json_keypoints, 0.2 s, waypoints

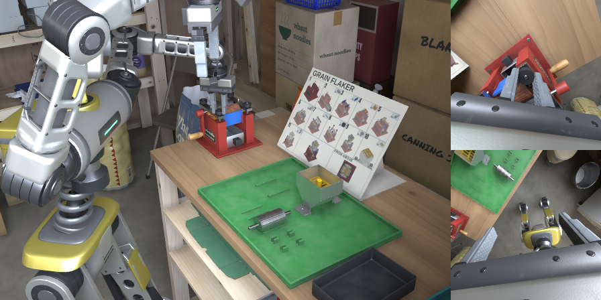R 339 39 506, 0 0 -100, 0 -100 0, 110. L 241 563 162, 0 0 -100, -99 16 0, 26. Base. Camera 564 -904 817, -18 86 -48, 98 18 -5
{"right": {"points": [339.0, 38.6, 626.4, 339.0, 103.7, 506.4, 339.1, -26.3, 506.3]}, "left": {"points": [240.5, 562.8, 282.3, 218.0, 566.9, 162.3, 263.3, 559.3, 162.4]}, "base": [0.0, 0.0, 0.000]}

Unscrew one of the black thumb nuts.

{"right": {"points": [339.3, 38.6, 626.3, 339.2, 103.7, 506.4, 339.3, -26.3, 506.2]}, "left": {"points": [240.8, 562.7, 282.3, 231.5, 559.5, 162.3, 250.2, 566.5, 162.3]}}
